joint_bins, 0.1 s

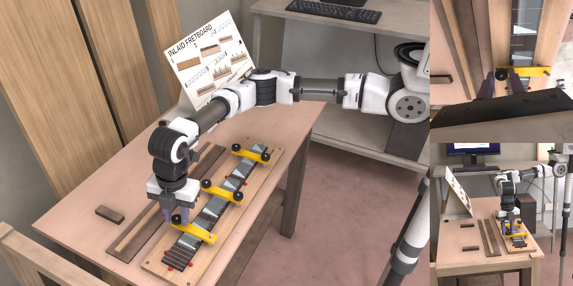R joints -11 84 -83 84 -98 96 166, 600 460 60, 1 0 -100, -95 -30 -1, 32. Torso joints 623. Base. Camera 175 887 753, 46 -64 -62, -82 -57 -2

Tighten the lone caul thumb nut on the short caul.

128 130 126 128 130 126 84 73 128 128 128 128
